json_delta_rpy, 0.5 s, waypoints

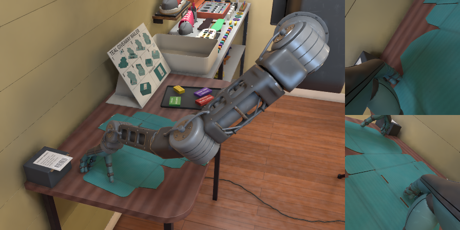R 367 -81 856, 10 2 -99, 98 17 10, 96, tips 15 -13 122, 21 107 124, 4 107 125, -13 108 121. L 640 224 857, 2 26 -96, -94 33 7, 96, tips 15 13 123, 21 -107 124, 4 -108 125, -13 -108 121. Base. Camera 71 1099 1741, 26 -80 -54, -95 -30 -2

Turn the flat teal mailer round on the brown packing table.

{"right": {"position": {"x": -55.7, "y": 85.7, "z": -1.0}, "rotation": {"roll": 0.0, "pitch": -0.2, "yaw": 1.0}, "thumb": {"thumb_x": 3.3, "thumb_y": 0.9, "thumb_z": 0.4}, "index": {"index_x": 0.0, "index_y": 0.2, "index_z": 0.0}, "middle": {"middle_x": 0.0, "middle_y": 0.0, "middle_z": -0.1}, "ring": {"ring_x": -0.1, "ring_y": 0.6, "ring_z": -0.6}}, "left": {"position": {"x": 6.3, "y": 3.8, "z": -0.4}, "rotation": {"roll": -0.1, "pitch": 0.1, "yaw": -10.7}, "thumb": {"thumb_x": 0.1, "thumb_y": 0.3, "thumb_z": 0.0}, "index": {"index_x": 0.1, "index_y": 1.8, "index_z": -0.1}, "middle": {"middle_x": 0.2, "middle_y": 0.0, "middle_z": 0.1}, "ring": {"ring_x": -0.1, "ring_y": 0.2, "ring_z": 0.1}}, "base": {"forward": 0.0, "left": -0.1, "turn_left": 0.0}}
